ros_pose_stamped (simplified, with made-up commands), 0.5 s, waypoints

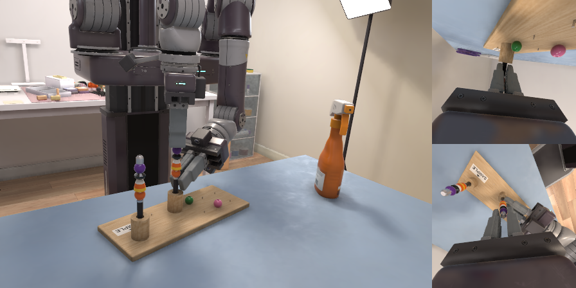R 456 -157 155, -1 0 -100, -91 41 1, 18. L 452 -145 68, 43 -81 -40, 88 47 -1, 9. Base. Camera 971 -428 330, -78 55 -30, 56 83 6
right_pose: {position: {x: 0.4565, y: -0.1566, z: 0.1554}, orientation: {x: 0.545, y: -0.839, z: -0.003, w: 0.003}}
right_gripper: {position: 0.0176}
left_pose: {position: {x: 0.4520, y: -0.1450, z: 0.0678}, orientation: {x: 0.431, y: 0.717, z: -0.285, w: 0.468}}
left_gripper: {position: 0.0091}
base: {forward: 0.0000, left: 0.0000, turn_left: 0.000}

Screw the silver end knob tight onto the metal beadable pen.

right_pose: {position: {x: 0.4572, y: -0.1564, z: 0.1553}, orientation: {x: 0.901, y: -0.433, z: -0.004, w: -0.001}}
left_pose: {position: {x: 0.4520, y: -0.1449, z: 0.0679}, orientation: {x: 0.430, y: 0.717, z: -0.285, w: 0.468}}
left_gripper: {position: 0.0000}
